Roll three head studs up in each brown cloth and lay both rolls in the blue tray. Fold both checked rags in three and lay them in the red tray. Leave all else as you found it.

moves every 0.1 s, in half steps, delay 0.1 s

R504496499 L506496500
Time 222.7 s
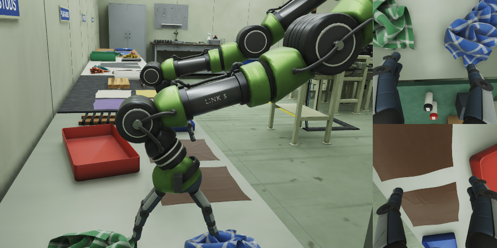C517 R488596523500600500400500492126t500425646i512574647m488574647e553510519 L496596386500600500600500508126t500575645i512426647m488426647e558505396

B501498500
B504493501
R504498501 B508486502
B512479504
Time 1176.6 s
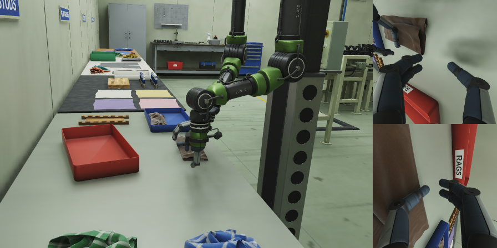C517 R492614569418555482446416488018t500481646i512517647m488516646e557531649 L506612520487581557518559421050t500534645i512467647m488467647e586531535

R480504498
R482502498
R487502500t500500501
hold
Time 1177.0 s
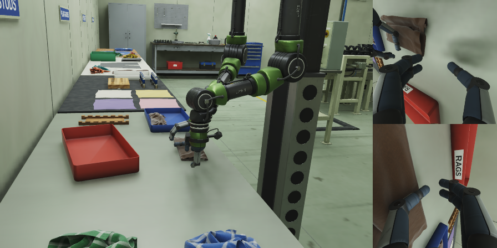C517 R489614568418555483446417488018t500481645i512517647m488516646e557531647 L506612520487581557518559421050t500534645i512467647m488467647e586531535

hold
hold
hold
Rt500500499
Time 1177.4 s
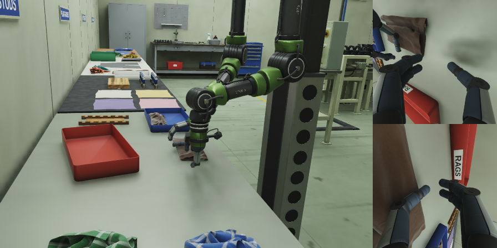C517 R488614568418555483447416488017t500482646i512517647m488516646e557531646 L506612520487581557518559421050t500534645i512467647m488467647e586531535

Rt500498499i500502500m500503500 Lt500497500i500503500m500503500
R499496502t500488499i500510500m500511500 L503498505500496500500m500502500
R501490503t500484499i500511500m500512500 L505494510499490497500t500491498i500508498m500507498
R503482503t500485499 L509490518497482497500t500499500i500501500m500501500
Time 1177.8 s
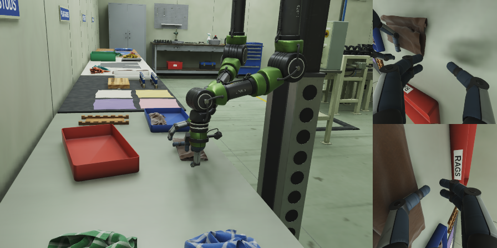C517 R488614568418555482447416488022t500480645i512519647m488519646e557531646 L506612521487581557518559421046t500532646i512469647m488469647e586531535

R505476504t500488500 L513486523497474495500t500492498i500507499m500507499
R509474505501496498500t500491500 L515486530498468493500t500501501i500499501m500500501
R510478508499492496500t500498501 L516484535498466493500
R511482516499486489500t500504501 L515488537497464491500
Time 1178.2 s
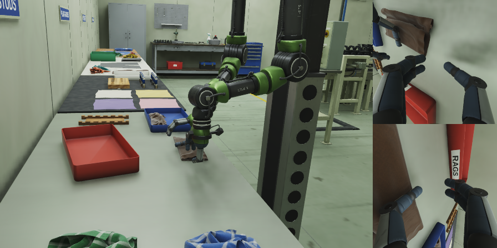C517 R488611569418555482447416488045t500465645i512527647m488528646e557531648 L508610524482582555529557423035t500526644i512474646m488474646e590530537

R517486527499482485500t500506501 L517492539499464491500i500499500
R520490540500478481500t500505500 L516494541499462491500
R526492549498476480500 L517498544501462492500
R529492554499476479500 L518498548503460491500
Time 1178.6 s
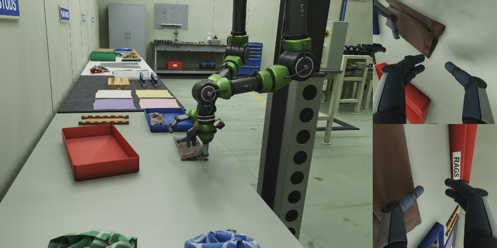C517 R491609572424560476442420483041t500469646i512528647m488528646e561530653 L510609529476584549546555430040t500529646i512472647m488472647e595530537

R532494557499476479500 L519500551503458491500
R531494554499476479500 L518500552503458491500
R530496550499476479500 L516498554503458491500
R529496541501476479500 L515498556505458491500
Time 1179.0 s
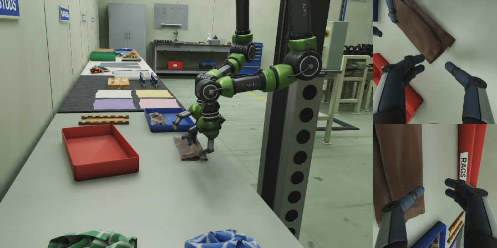C517 R496608581437569465435428474040t500470645i512528647m488528646e570527660 L512608538469585543564552444040t500529646i512472647m488472647e601528535

R527498532501476479500 L513500555505458491500
R525502525503476478500 L510500554505460491500
R524506523504478476500 L504502552504462493500
R521508520504478476500 L499504554504468493500
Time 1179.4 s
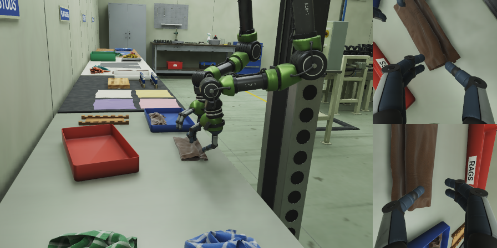C517 R500608586451576458431436465040t500470645i512528647m488528646e575527659 L514608546464585538578550461040t500529646i512472647m488472647e603528531

R520510517504478476500 L494506557504470493500
R516514514504478476500 L491510558506474496500
R513516511504478476500 L491514554506474496500
R508518507504482480500 L493518540505478497500
